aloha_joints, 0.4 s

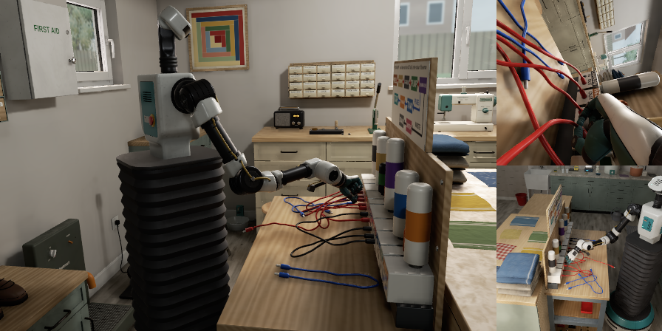R joints 15 20 81 28 -38 -51, 591 -384 76, 47 -36 -80, 80 57 21, 0, tips 19 38 106, 20 50 107, 7 45 63, -10 43 56, -22 42 51. Torso joints 425. Base. Camera -635 -1465 593, 54 82 -22, 83 -56 -4
[0.265, 0.348, 1.414, 0.495, -0.666, -0.896, 0.00, 0.019, 0.038, 0.106, 0.020, 0.050, 0.107, 0.007, 0.045, 0.063, -0.010, 0.043, 0.056, -0.022, 0.042, 0.051, 0.425, 0.000, 0.000, 0.000]

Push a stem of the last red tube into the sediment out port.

[0.254, 0.354, 1.461, 0.475, -0.695, -0.865, 0.18, 0.017, 0.024, 0.108, 0.017, 0.070, 0.108, 0.007, 0.044, 0.074, -0.010, 0.040, 0.066, -0.021, 0.039, 0.058, 0.425, 0.000, 0.000, 0.000]
